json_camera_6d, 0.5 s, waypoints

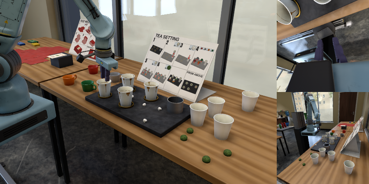R -143 -68 989, -6 88 48, 60 41 -68, 24. Base. Camera 505, -1 -91 -41
{"arm": {"position": [-0.143, -0.068, 0.989], "rotation": [0.795, -0.249, 0.553, 0.603, 0.415, -0.681], "gripper": 0.024}, "base": [0.000, 0.000, 0.000]}

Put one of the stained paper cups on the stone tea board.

{"arm": {"position": [-0.149, -0.069, 1.128], "rotation": [0.848, -0.219, 0.482, 0.526, 0.458, -0.717], "gripper": 0.024}, "base": [0.000, 0.000, 0.000]}
